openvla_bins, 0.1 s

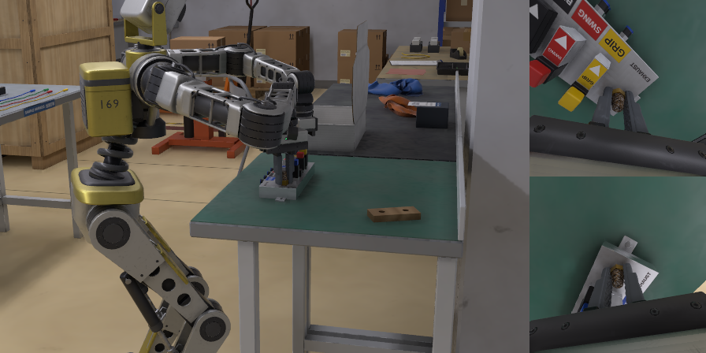R 48 5 1801, 1 96 27, -90 13 -42, 18. L 97 -49 1995, 1 96 27, -28 -26 93, 18. Base. Camera 1340, -1 -96 -27

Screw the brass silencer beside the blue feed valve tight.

128 128 128 128 127 128 67 128 128 128 128 129 128 67 128 128 128
